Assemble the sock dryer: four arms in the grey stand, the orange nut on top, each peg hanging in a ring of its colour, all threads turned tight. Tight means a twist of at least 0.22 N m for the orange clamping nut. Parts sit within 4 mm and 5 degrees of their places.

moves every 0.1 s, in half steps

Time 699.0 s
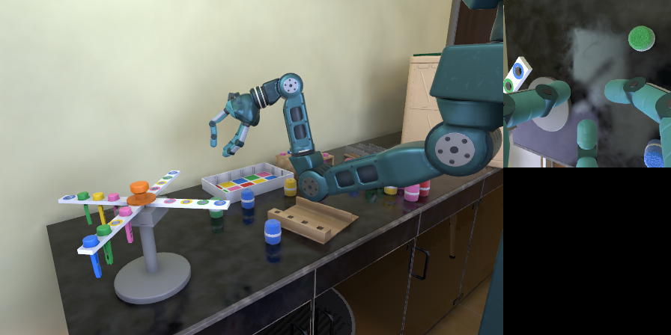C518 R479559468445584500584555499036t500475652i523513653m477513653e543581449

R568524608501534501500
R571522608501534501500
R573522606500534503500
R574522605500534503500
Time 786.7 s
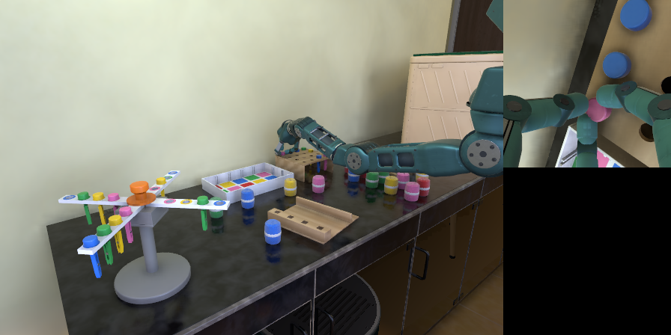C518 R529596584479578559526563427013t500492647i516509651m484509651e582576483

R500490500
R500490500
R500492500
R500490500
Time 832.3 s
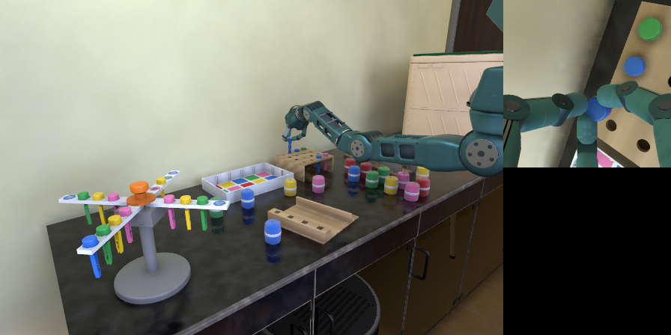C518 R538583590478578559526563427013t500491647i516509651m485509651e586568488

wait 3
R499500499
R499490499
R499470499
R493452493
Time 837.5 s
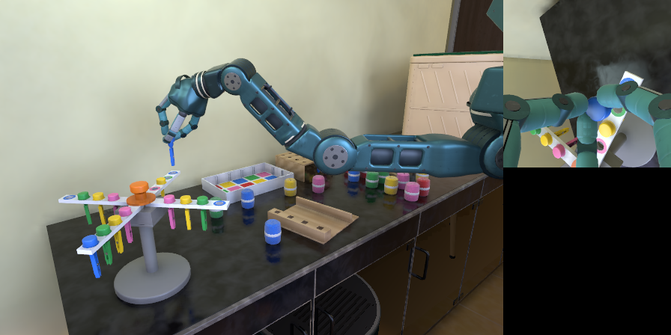C518 R445545447443578524573562470013t500492646i516509651m485509651e542552423

R492526517
R496524507
R499520501
R500522500
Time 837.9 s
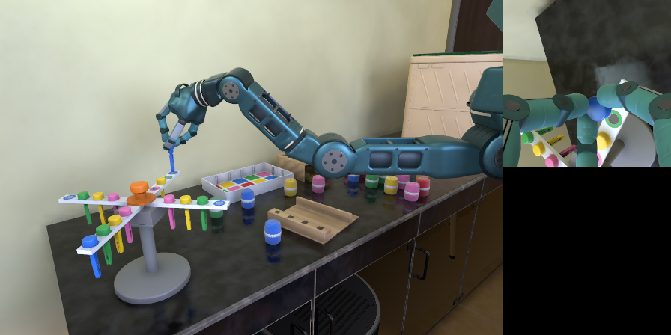C518 R444550448442578524572562470013t500492646i516509651m485509651e542555424

R501522499
R501514499
R501504501
R500498500
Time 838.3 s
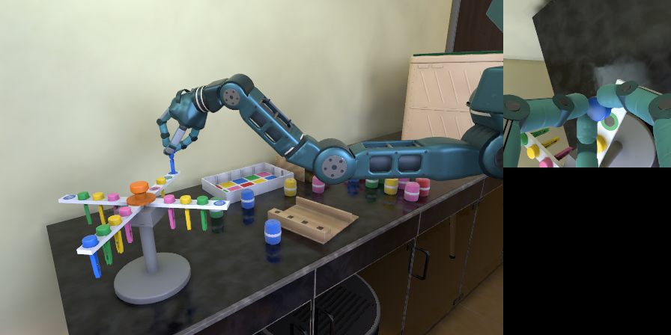C518 R444552448442578524572562470013t500492646i516509651m485509651e542558424

R501498501
R500502500
R501520501
R500540500
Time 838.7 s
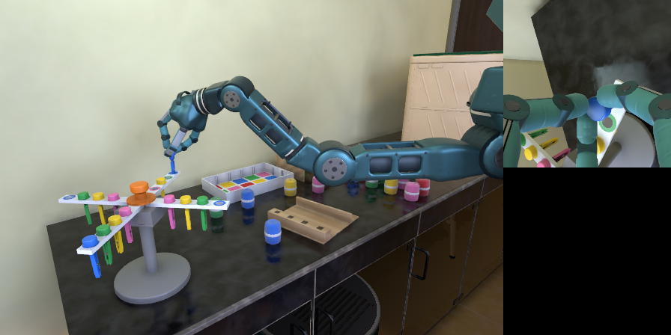C518 R444555448442578524572562470013t500492646i516509651m485509651e542559424

R499550499
R499546501
R500534500
R500524500
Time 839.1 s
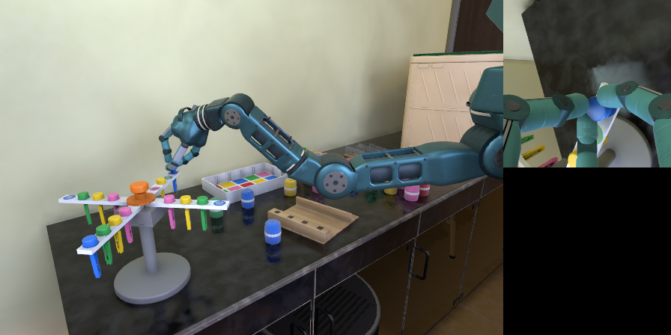C518 R444563448442578524572562470013t500492646i516509651m485509651e543567424

R499520499
R499522501
R497528500
R496528501
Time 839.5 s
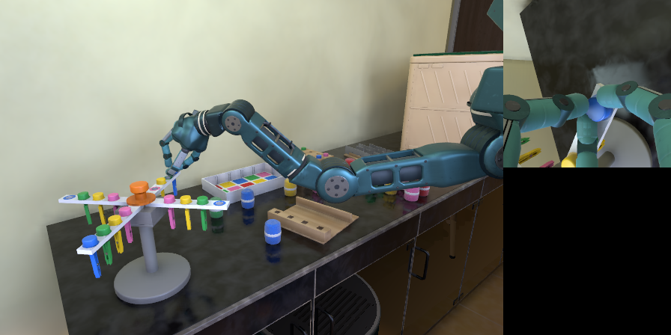C518 R444566449442578524572563471012t500492646i516509651m485509651e544570424

hold
hold
R496520501
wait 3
R499510501
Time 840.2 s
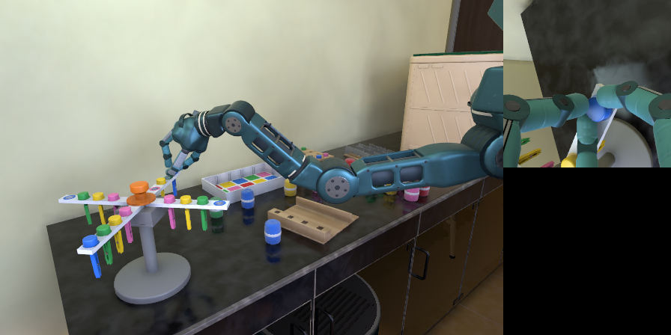C518 R444566449441577524572563471012t500492646i516509651m485509651e544570424

R501502501
R500500503t500496502i489494495m510494494
Rt500488505i499499499m501500499
R501502501t500483506i506503501m494504501
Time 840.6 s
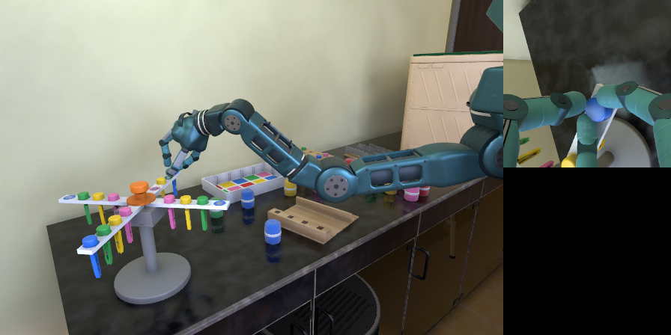C518 R444566449442578524572562470017t500488648i516509651m484509651e544569424

R501502501i507504502m493504502
Rt500493502i507504502m493504502
R500500500m493504502
R499484501i506503502
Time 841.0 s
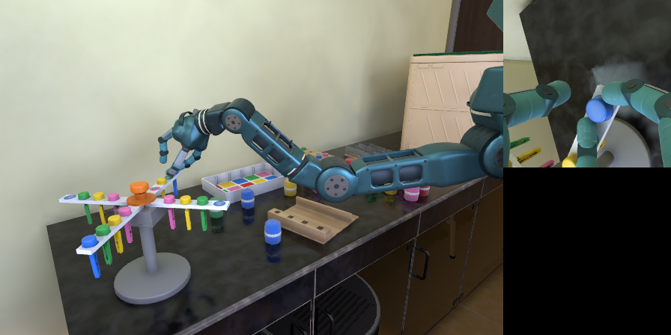C518 R444565449442578524572563470032t500475652i521512652m479512652e544569424

R501466504m494503502
R512448522500504500500i499500500m497501501
R526448545500508500500m501499500
R541464576500512503500m503498499
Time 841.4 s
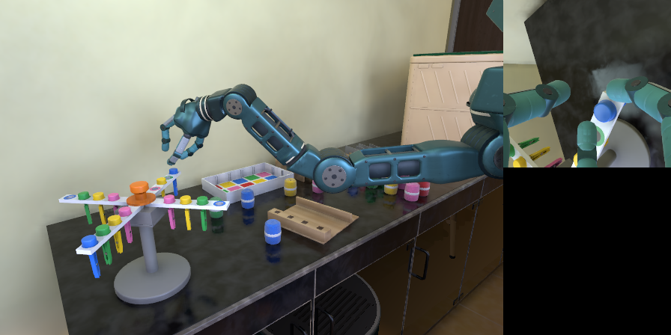C518 R447557453443578525572562468038t500474653i524514653m475514653e543564426

R553488601500516503500
R559510612501520501500
R561520612501520501500
R561526609501520501500
